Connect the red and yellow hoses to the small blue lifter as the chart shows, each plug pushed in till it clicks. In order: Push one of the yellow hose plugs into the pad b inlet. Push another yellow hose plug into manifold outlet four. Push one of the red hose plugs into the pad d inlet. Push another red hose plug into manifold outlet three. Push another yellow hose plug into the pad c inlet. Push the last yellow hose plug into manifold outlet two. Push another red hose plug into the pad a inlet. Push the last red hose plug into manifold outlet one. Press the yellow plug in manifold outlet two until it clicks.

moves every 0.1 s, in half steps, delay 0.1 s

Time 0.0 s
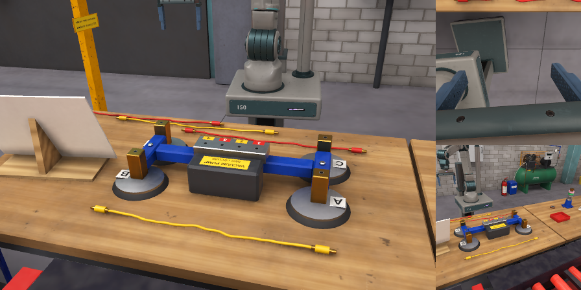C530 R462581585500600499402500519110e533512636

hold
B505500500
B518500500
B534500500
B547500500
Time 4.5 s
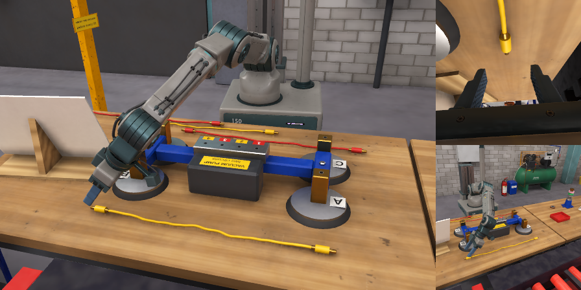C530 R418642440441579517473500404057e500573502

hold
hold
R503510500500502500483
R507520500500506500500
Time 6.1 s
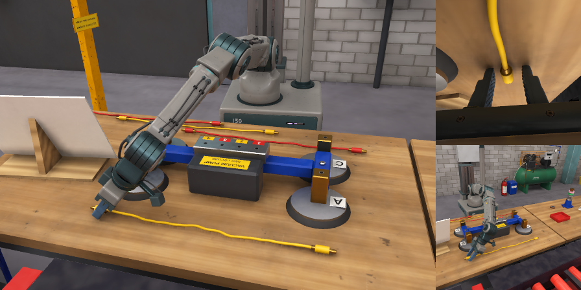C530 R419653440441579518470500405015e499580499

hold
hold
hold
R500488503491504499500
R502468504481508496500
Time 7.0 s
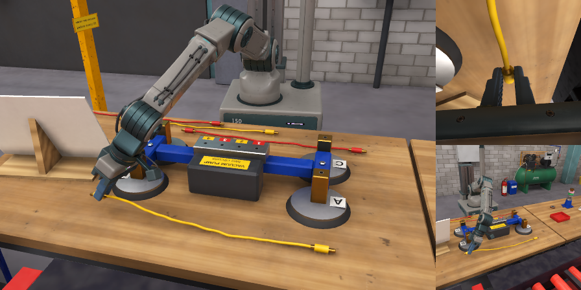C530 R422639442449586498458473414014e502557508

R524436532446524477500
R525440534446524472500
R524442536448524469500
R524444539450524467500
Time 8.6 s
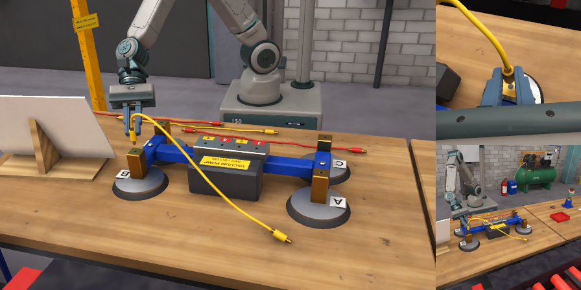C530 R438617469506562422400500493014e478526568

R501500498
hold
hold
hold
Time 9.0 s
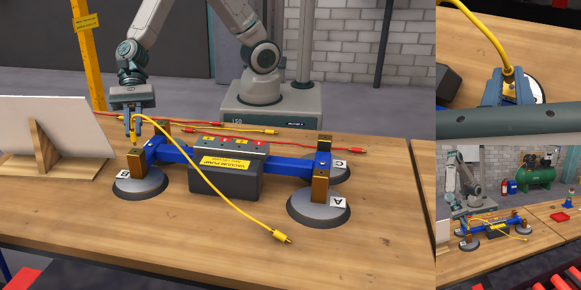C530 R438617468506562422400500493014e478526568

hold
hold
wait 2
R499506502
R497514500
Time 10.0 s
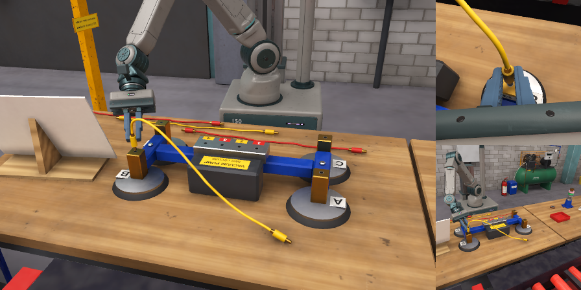C530 R438622469506562422400500493014e474528568

R500510500
R500508500
R500508500
hold
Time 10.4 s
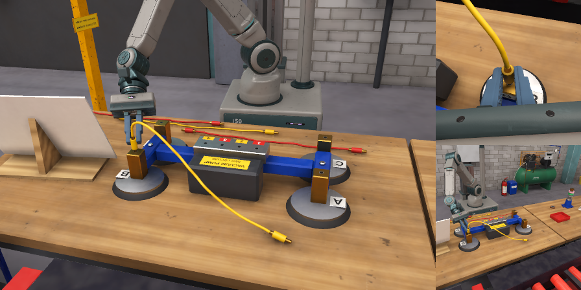C530 R438623469506562422400500493014e473529568

hold
hold
R500512500
R500520500
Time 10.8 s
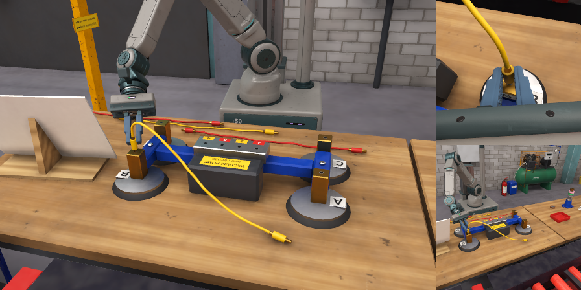C530 R438624469506562422400500493014e473529568

R500524500
R500526500
R500530500
R500530500
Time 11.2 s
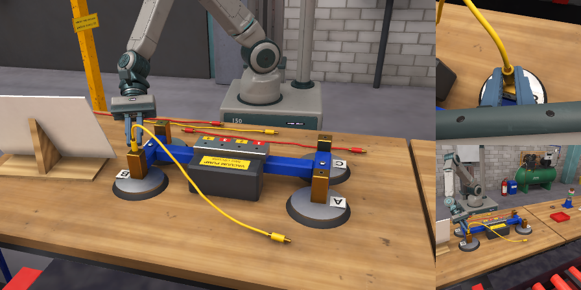C530 R438624469506560420400500493014e471530569

R500524500
R500516500
R500510500
R500506500
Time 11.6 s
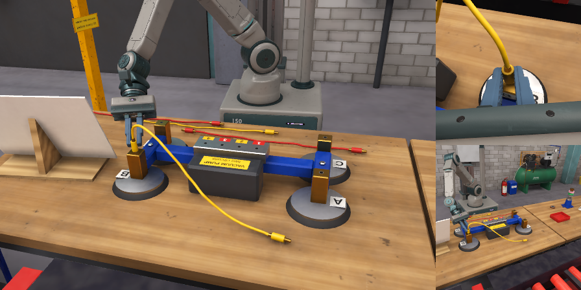C530 R438625469506560421400500493014e471530568

R500504500
hold
hold
hold
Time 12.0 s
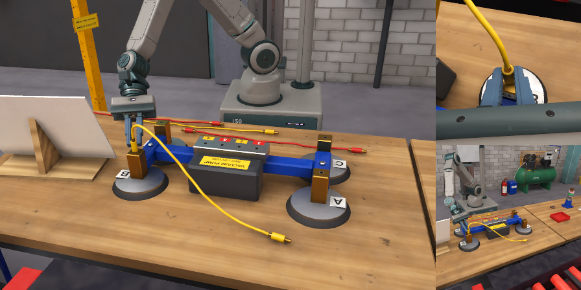C530 R438625469506561421400500493014e472530568

hold
hold
hold
R500500500500500500500
R500496500
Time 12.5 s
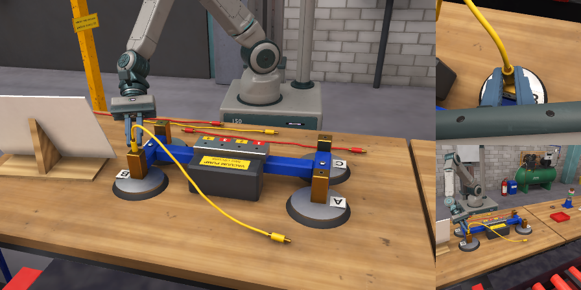C530 R438625469506561421400500493014e472530568

R500498500
R502500501
R502506501
R500512500
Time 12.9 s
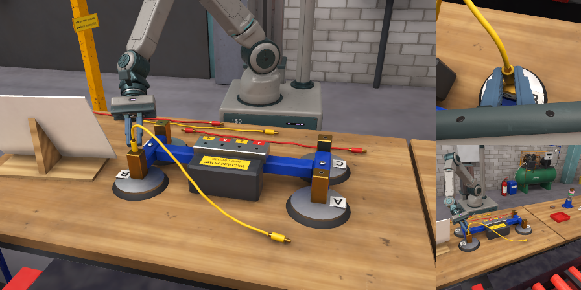C530 R438625469506561421400500493014e472530568

R500520500
R500526500
R500530500503500500500
R500532500
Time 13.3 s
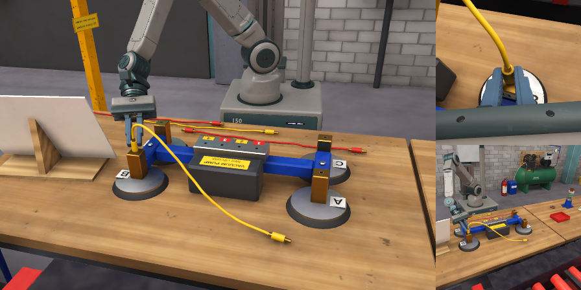C530 R438626469506559420400500493014e470531569

R500518500
R500510500
R500504500
R500498500
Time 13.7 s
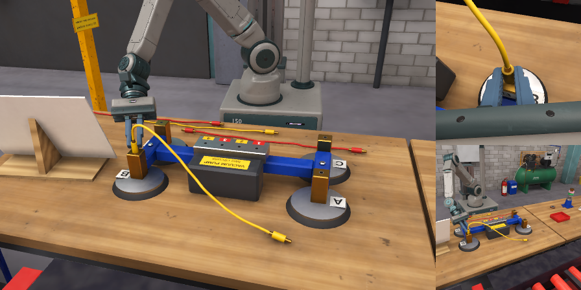C530 R438626469506560420400500493014e471531569

hold
hold
hold
hold
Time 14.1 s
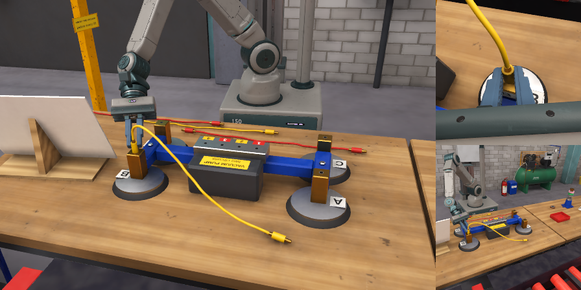C530 R438626469506561421400500493014e471530568

R500498500500500500512
hold
hold
R502500501
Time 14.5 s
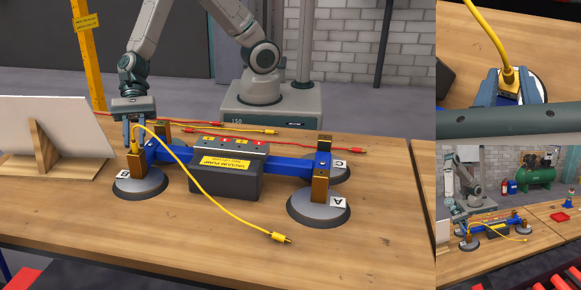C530 R438625469506561421400500493026e471530568

R500498503
R501488520501502498500
R503476538502504494506
R518460554507508483500
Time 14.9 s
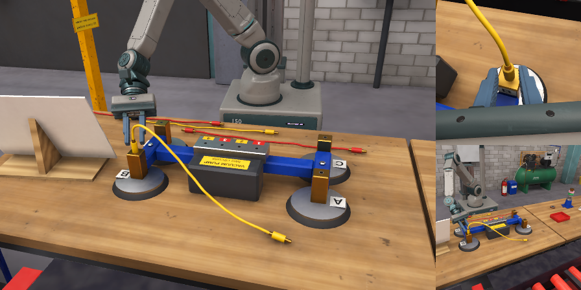C530 R438623473506561421400502494031e474527571

R536454557512514472514
R568470532519522459500
R590492500523528450507
R598506468525532447500
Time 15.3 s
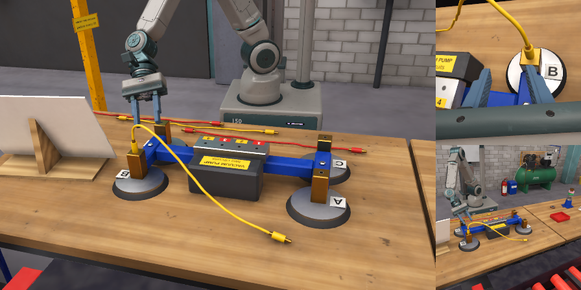C530 R451616480512568427405529511052e488519571

R594510449527534448504
R588510437527534451500
R584508429526534455500
R578506423527534458500
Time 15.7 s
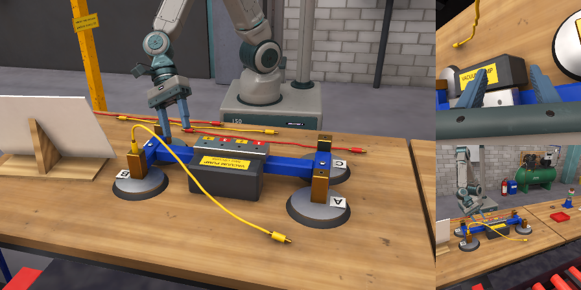C530 R470618467521575437427555540056e494519562

R576506419529534459500
R573508417530536460500
R571510415531536463500
R571512415531536466500
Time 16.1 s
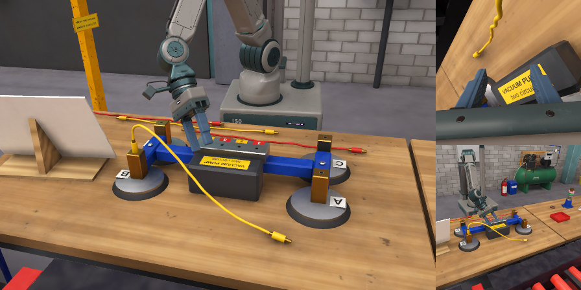C530 R486620449529580447458560568056e498524547

R570516417533538467500
R572522418533540467500
R572526421535540468500
R571532423536540469500
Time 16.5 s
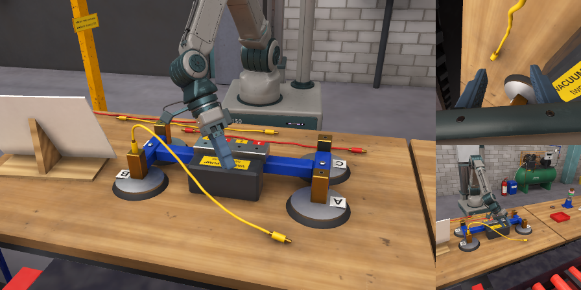C530 R501624432536584459493546588056e504533529

R571536425537540472500
R569542429537542475500
R566548434537542475500
R553550445534536480500
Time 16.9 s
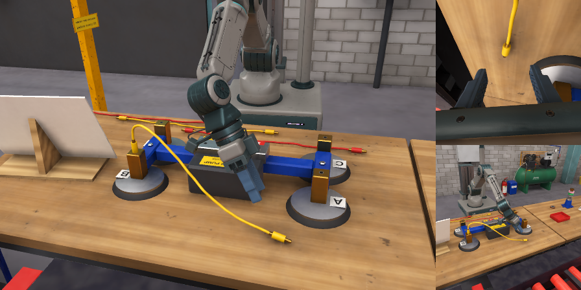C530 R516633416543586471528518594056e511549512

R540548460527528485500
R523538477517520490500
R510530490510512492500
R502516497505506496500
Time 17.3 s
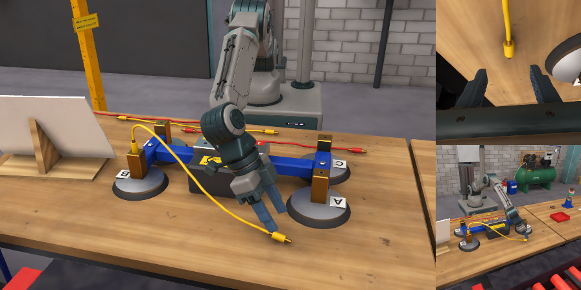C530 R522642411546586478543501590056e513560504

hold
hold
hold
R500510503499500502485
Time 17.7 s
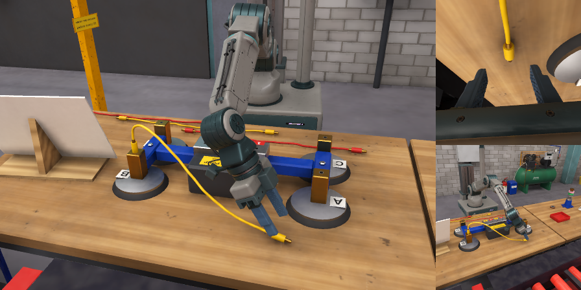C530 R522642410546586478544500590056e513561504

R501520506
R501528506
R500532503500502500500
R500532503
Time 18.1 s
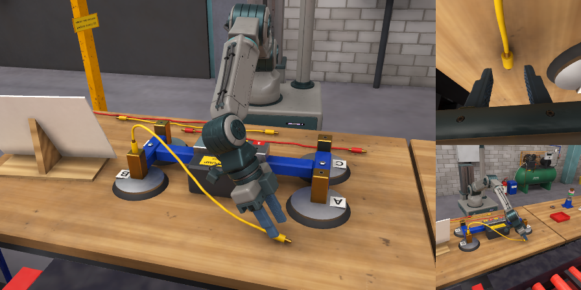C530 R522648411546586477544500590041e513562503

R502528501
R500522500
R500516500
R500510500
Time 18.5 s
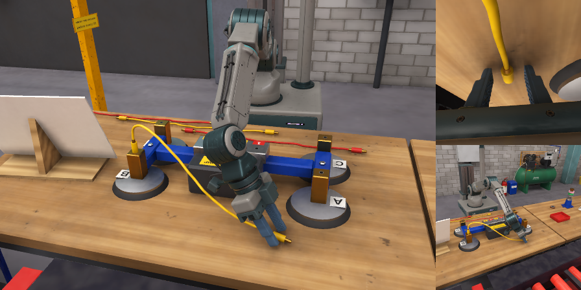C530 R522653411546586477544500590041e513564502

hold
R500506500
R500506500500500500460
hold
